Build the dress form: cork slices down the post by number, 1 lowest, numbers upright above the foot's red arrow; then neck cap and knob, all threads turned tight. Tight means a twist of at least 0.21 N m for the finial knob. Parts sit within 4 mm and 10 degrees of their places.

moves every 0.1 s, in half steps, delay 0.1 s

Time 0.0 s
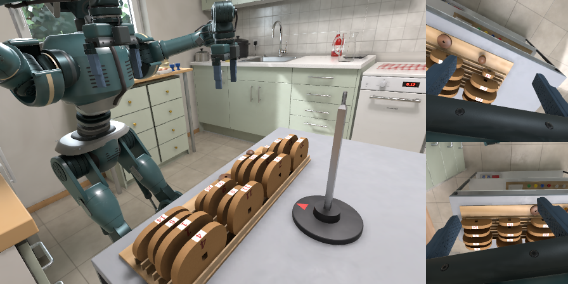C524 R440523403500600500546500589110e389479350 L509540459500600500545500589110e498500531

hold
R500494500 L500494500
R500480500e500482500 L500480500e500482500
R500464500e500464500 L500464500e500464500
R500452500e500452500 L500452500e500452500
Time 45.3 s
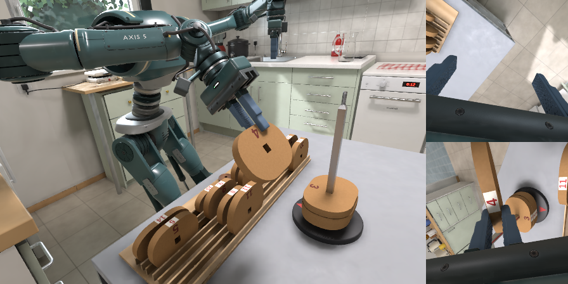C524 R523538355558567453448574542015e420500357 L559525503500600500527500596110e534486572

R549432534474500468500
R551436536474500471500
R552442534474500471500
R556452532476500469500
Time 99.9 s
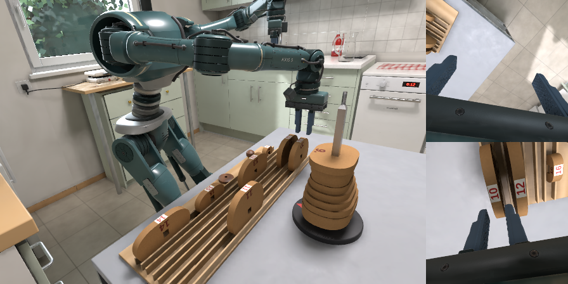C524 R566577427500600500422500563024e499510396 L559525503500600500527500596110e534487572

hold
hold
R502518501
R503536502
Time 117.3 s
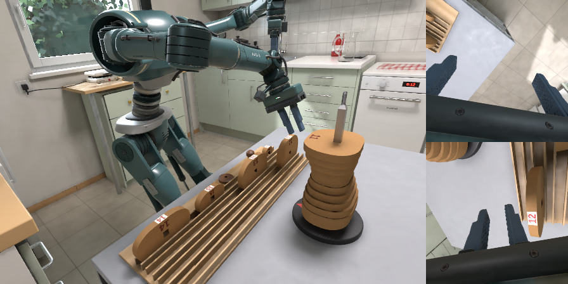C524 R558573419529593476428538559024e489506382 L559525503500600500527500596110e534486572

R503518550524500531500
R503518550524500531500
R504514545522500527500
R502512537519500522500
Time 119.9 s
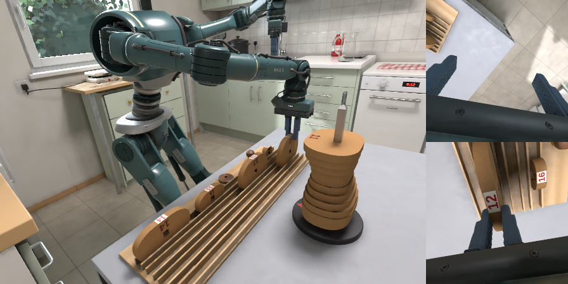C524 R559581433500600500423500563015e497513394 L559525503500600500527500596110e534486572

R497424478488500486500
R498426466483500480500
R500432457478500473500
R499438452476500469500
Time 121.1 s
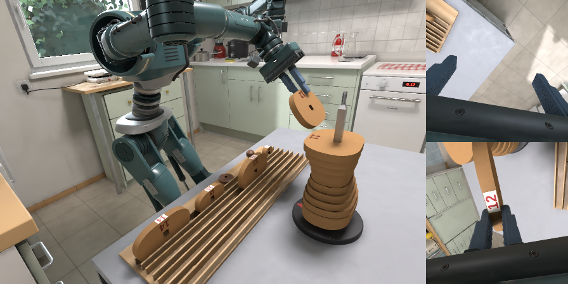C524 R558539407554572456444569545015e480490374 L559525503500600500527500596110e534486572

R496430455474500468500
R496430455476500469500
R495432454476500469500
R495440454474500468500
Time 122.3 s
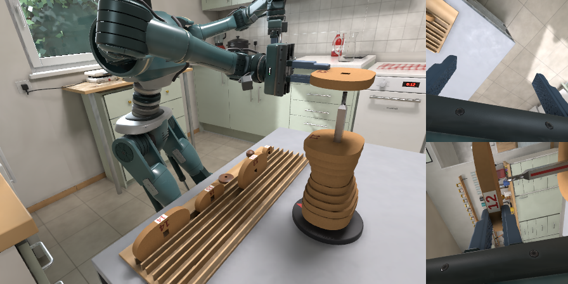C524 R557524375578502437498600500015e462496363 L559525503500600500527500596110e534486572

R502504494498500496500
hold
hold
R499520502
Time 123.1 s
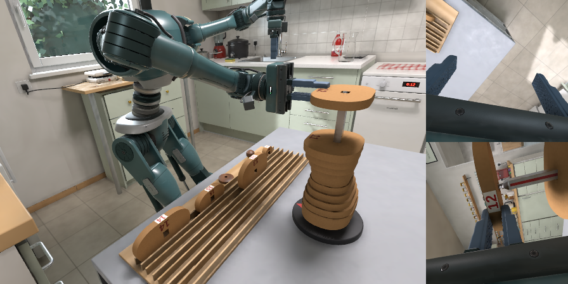C524 R557535375578500437500600500015e465501364 L559525503500600500527500596110e534486572

R500570500
R502560501
R499548502500500500510
R500526500500500500509
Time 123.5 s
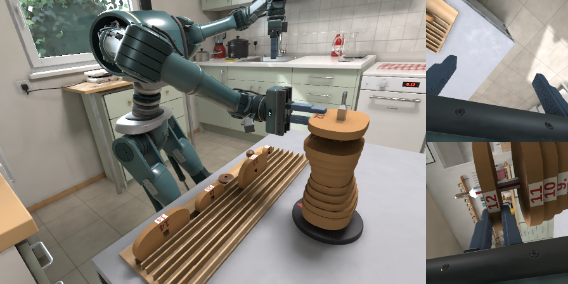C524 R557548375578500437500600499018e469507366 L559525503500600500527500596110e534486572

R500508500
hold
hold
hold
R482500514
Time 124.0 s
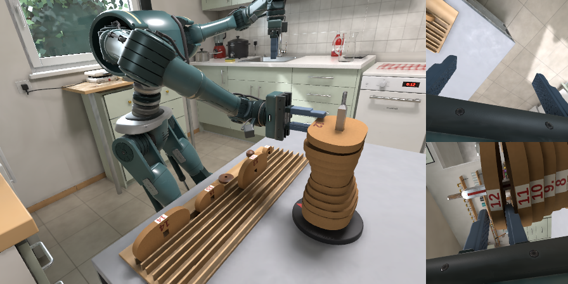C524 R557549375578500437500600499024e469508366 L559525503500600500527500596110e534486572

R465502526500500503500
R464512531509500512500
R474520525517500520500e492486494
R479526524522500527500
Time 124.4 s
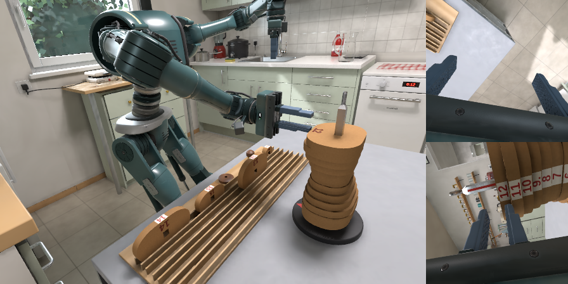C524 R551552381577513438490599507024e467507365 L559525503500600500527500596110e534486572

R480530523524500531500
R480532523526500532500
R479534524526500532500
R480532527524500531500
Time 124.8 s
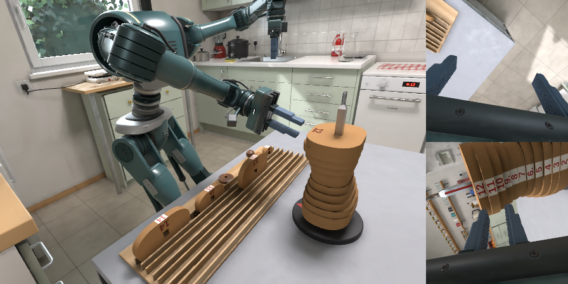C524 R546558386571541442468591525024e465505364 L559525503500600500527500596110e534486572

R479530524524500531500
R478530526526500532500
R478528526526500532500e500484500
R477528528526500532500
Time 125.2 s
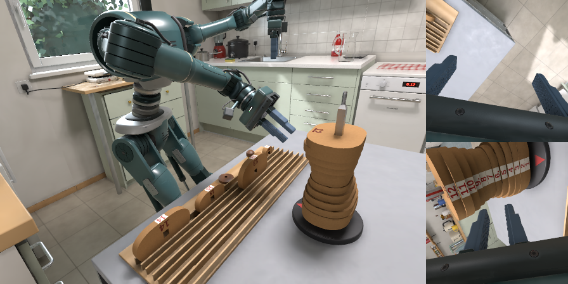C524 R542564391559565452449576541024e464503363 L559525503500600500527500596110e534486572

R477530528526500532500
R475530526526500532500
R475528526524500531500
R475526526524500531500
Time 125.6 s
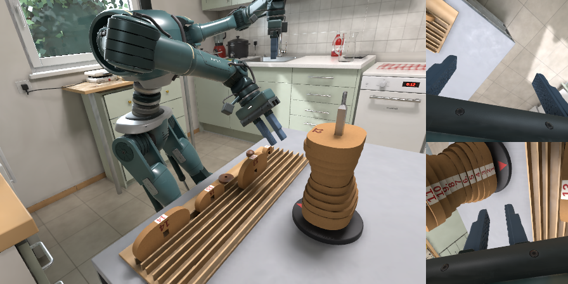C524 R537570396544582464436557552024e464501363 L559525503500600500527500596110e534486572

R474526528526500532500
R474526528526502532500
R474526528526502532500
R474526531526500532500
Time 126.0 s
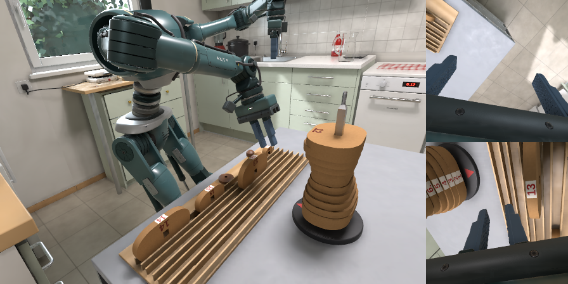C524 R532575402524595480427531560024e466502364 L559525503500600500527500596110e534486572

R476522529524500531500e514500505
R476520525522500527500
R480516520519500522500
R486510515514500515500
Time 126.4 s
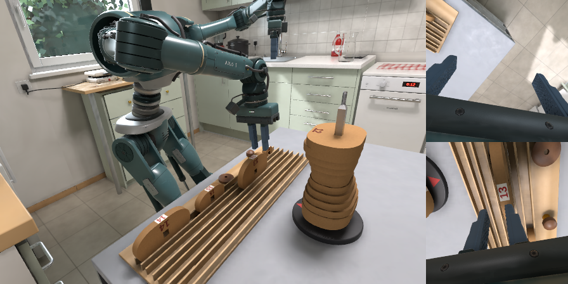C524 R527579407505600496423507563024e468503365 L559525503500600500527500596110e534486572

R491506508509500512500
R495504504
R499502502
hold
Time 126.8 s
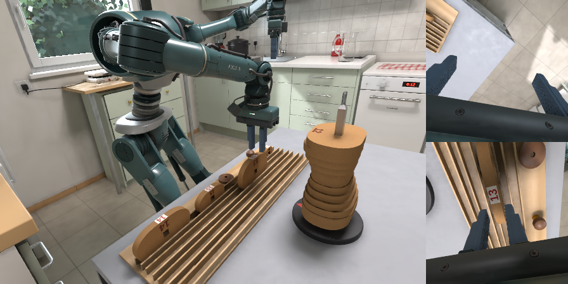C524 R526580408500600500423500564024e469503366 L559525503500600500527500596110e534486572

hold
R502516501
R503534502
R502542501
R502536501
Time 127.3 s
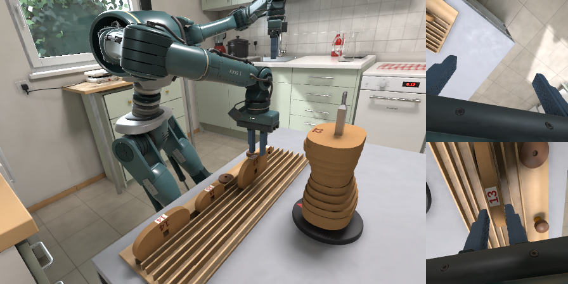C524 R527586409500600500423500563024e470506366 L559525503500600500527500596110e534486572

R501520498
hold
R500500500
R500500500500500500476
hold
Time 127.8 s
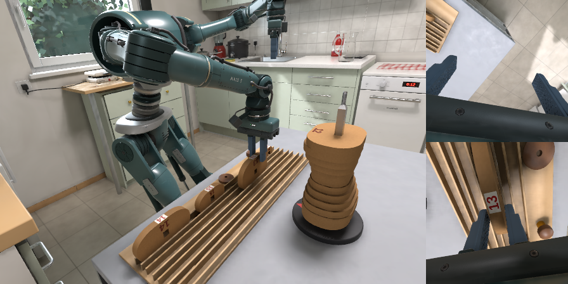C524 R527588409500600500423500564024e470507367 L559525503500600500527500596110e534486572

hold
hold
hold
hold
R500474500
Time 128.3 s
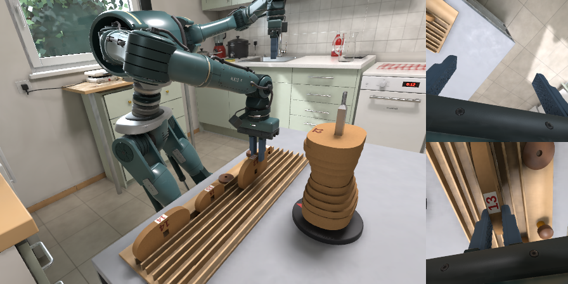C524 R527588409500600500423500564015e470507367 L559525503500600500527500596110e534486572

R500450500
R504430495495500494500
R508428489488500486500e486462492 Le500498500
R516430482481500476500e486462492
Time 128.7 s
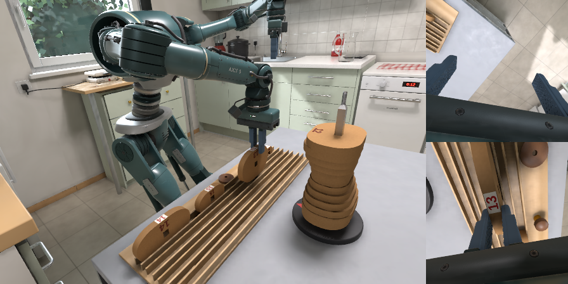C524 R527578408503600498423504564015e468502365 L559525503500600500527500596110e534486572

R518438479476500472500e483468492 Le500498500
R520442477476500469500e483474492
R519444474474500471500
R521438476474500468500
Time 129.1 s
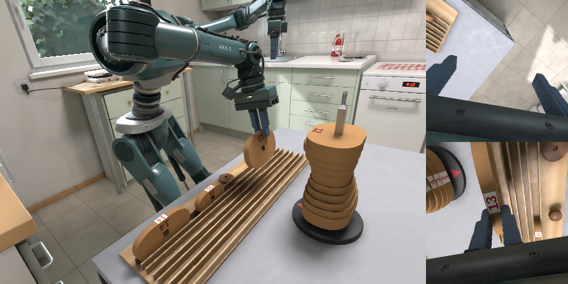C524 R531565404523595481426530561015e464496364 L559525503500600500527500596110e534486572

R520440477474500468500
R520440477474500468500
R521438476473500470500
R520438477473500470500
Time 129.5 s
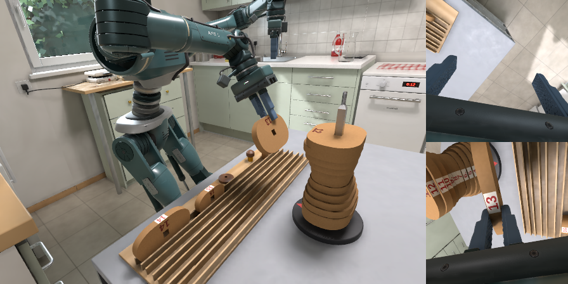C524 R536550398546581463437559551015e462493363 L559525503500600500527500596110e534486572

R518436479476498469500e492482501
R517438478476498469500
R517436478474500468500
R517436478474500468500
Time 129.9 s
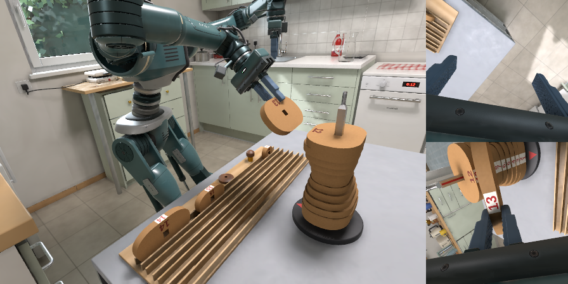C524 R539537393562560450453580538015e460490363 L559525503500600500527500596110e534486572

R518436479474500468500
R518442479476500469500
R521450476476500469500
R532460464474500468500e500502500
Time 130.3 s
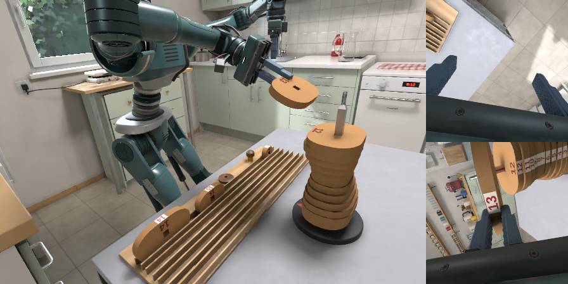C524 R543526390572539442470592524015e459490362 L559525503500600500527500596110e534486572

R543470452474500468500
R556490445476500472500
R561512438479500474500
R552520447483500480500
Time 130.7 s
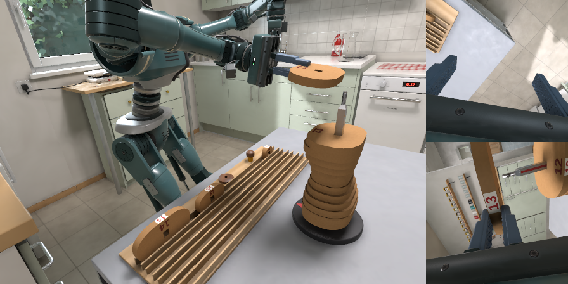C524 R552522379577512437490599507015e461493362 L559525503500600500527500596110e534486572

R538516463488500486500
R520508483493498492500
Re503496502
hold
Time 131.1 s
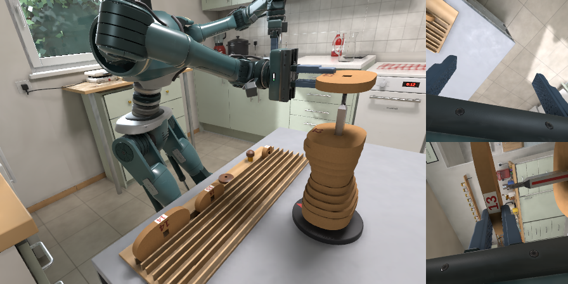C524 R559525372578500437499600499015e463496363 L559525503500600500527500596110e534486572

hold
R500516500
R500536500
R500550500
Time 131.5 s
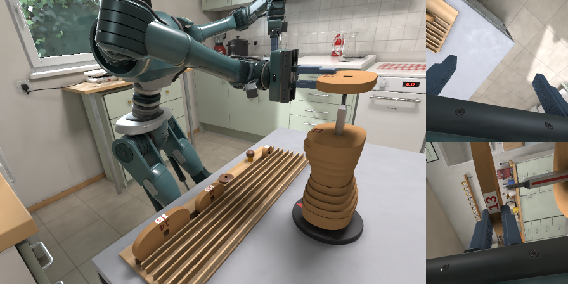C524 R559527373578500438499600499015e464497363 L559525503500600500527500596110e534486572

R502554501
R500556500
R500554500e520520507
R500552500
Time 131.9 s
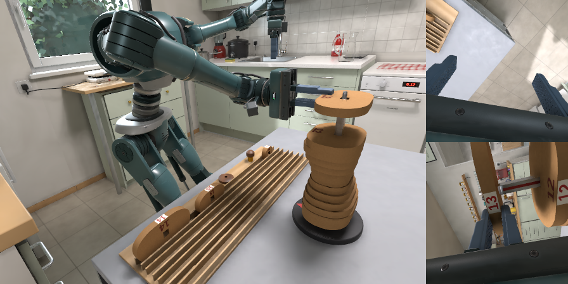C524 R559536373578497437501600497015e467502365 L559525503500600500527500596110e534486572

R501546498504500501510
R500522500503502500509
hold
R502500501500500500500
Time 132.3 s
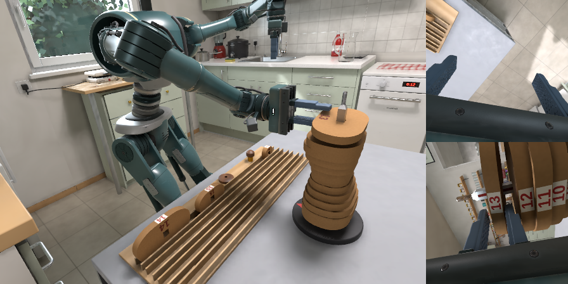C524 R559544373578500437500600500024e469504366 L559525503500600500527500596110e534486572

R500500500
hold
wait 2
R482498514
R461502526500500503500
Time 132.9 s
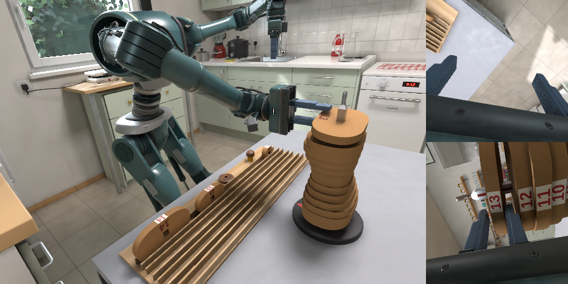C524 R559544373578500437500600500024e468504365 L559525503500600500527500596110e534486572

R445514516509500512500
R439526494517500520500e448488476 Le501500498
R433534480522500527500e433484472
R431538476524500531500e417490470
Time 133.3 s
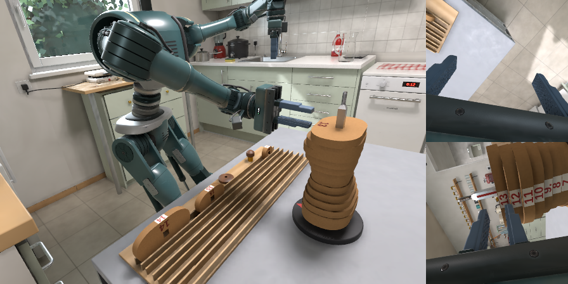C524 R547548375577513438490599508024e458503361 L559525503500600500527500596110e534486572

R428540476526500532500e409500474
R428538476524500531500e406502479
R427538478524500531500
R426538479526500532500
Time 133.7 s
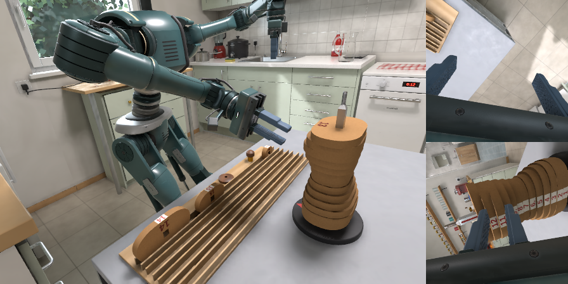C524 R532556370571540442468592525024e439502356 L559525503500600500527500596110e534486572

R424538478526500532500
R424538478526500532500
R426538479526502532500
R426536479524502531500
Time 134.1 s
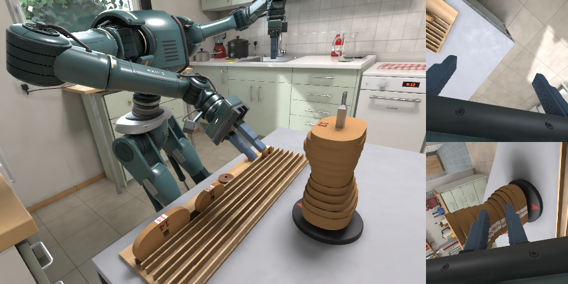C524 R516564365559565452449576541024e421503357 L559525503500600500527500596110e534486572

R426536479524500531500
R423536480526500532500
R422534481526500532500
R423534482526500532500e450512517
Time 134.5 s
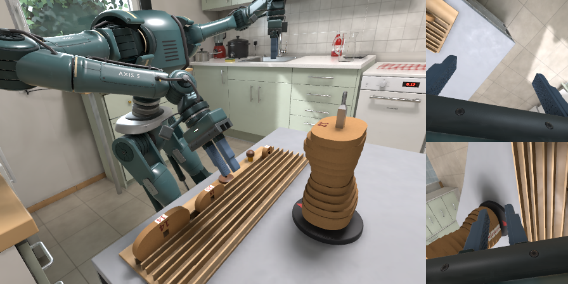C524 R501571361542584466435554553024e407504360 L559525503500600500527500596110e534486572

R422534481526500532500
R423532482526500532500
R422532481526500532500
R423532482524500531500
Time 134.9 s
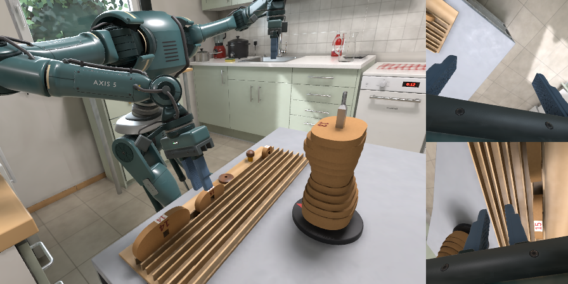C524 R482579357519597485425524561024e400505363 L559525503500600500527500596110e534486572

R432528484522500527500
R442522487518500523500
R460514490512500517500
R475508494509500512500
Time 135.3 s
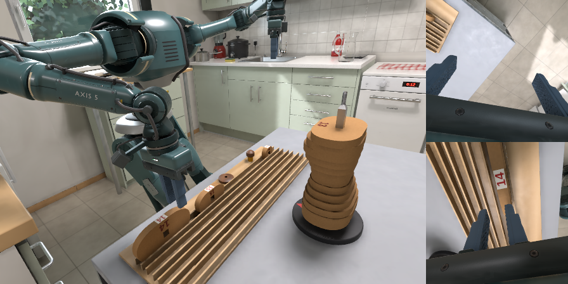C524 R471583354503600497423504563024e398505364 L559525503500600500527500596110e534486572

R488504496
hold
hold
hold
